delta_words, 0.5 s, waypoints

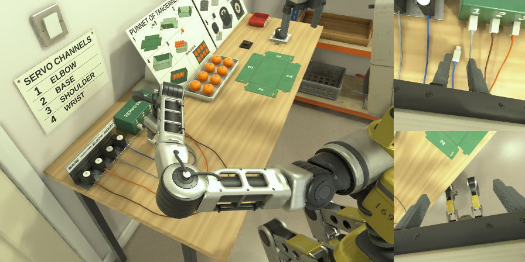R 306 431 853, 0 100 0, 89 0 45, 110. L -159 656 633, -35 91 24, 55 0 83, 28. Base. Camera 711, -3 72 69, 100 4 0

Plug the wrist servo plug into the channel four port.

R right 0 tipaway 0 L right 2 down 6 near 5 tipaway 0
